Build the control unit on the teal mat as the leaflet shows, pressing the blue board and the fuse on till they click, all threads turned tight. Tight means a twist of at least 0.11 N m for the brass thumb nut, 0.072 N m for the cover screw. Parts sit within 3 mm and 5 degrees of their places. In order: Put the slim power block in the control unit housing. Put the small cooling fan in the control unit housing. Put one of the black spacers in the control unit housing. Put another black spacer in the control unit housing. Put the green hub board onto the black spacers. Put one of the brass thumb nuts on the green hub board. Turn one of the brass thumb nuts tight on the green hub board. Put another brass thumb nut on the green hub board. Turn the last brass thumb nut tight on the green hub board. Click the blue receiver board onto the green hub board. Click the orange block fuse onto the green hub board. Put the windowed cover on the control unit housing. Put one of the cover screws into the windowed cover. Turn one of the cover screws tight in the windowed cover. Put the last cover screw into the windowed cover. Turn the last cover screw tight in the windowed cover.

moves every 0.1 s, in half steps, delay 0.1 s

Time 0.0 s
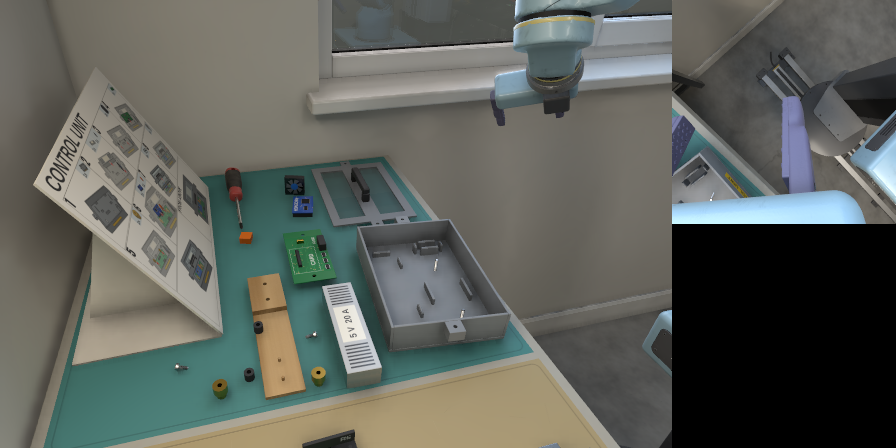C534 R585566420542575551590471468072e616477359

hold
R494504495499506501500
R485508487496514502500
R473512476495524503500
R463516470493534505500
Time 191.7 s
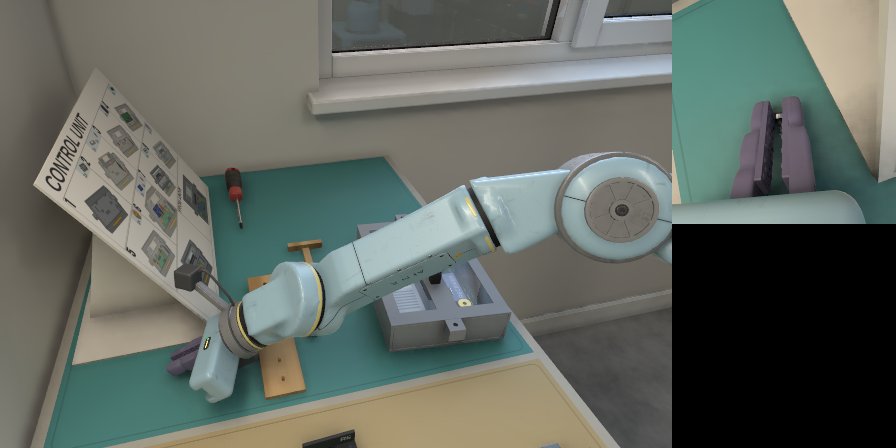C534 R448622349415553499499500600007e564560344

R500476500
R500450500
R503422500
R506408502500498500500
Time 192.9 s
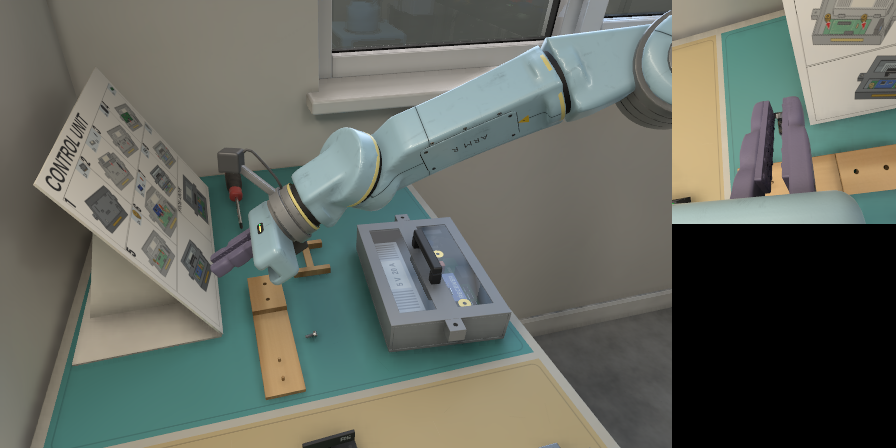C534 R465590359418553481477499597007e582533362

R507562504
R503548503
R500524500
hold
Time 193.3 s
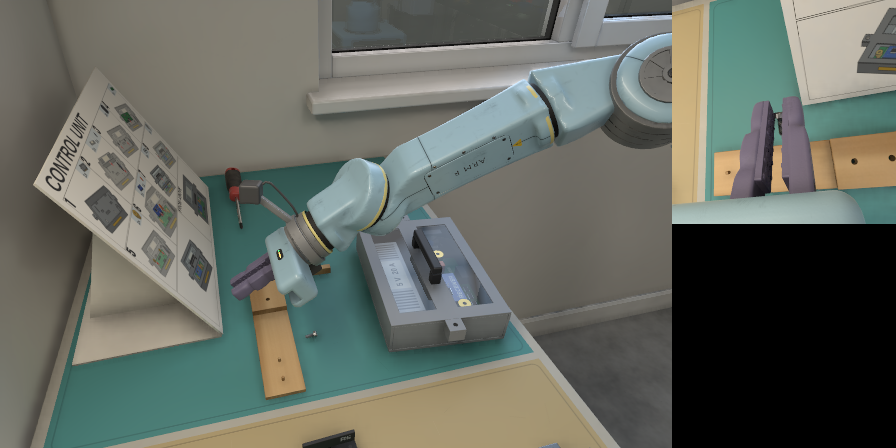C534 R468602360418552477473500596007e584542369

R500500500
hold
B500499500
B500493500
B500481500
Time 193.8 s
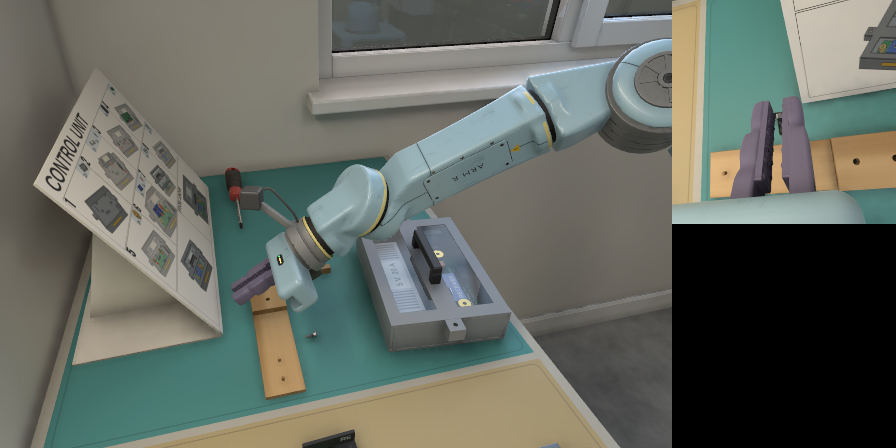C534 R468603360418553478474500596007e584543369

B500466500
B499454500
B499446499
B500442499
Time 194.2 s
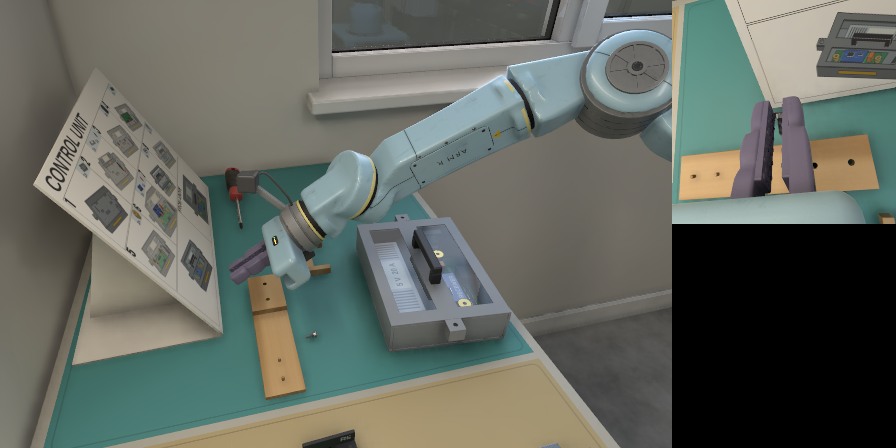C534 R465603370418553478474500596007e581543382

B500442500
B500446500
B500453500
B500464499
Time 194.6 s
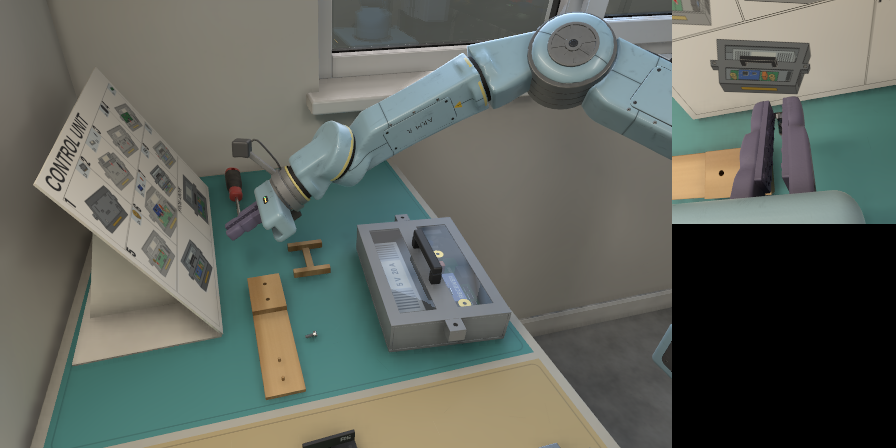C534 R459603398418553478474500596007e574543406

B500475500
B500489500
hold
hold
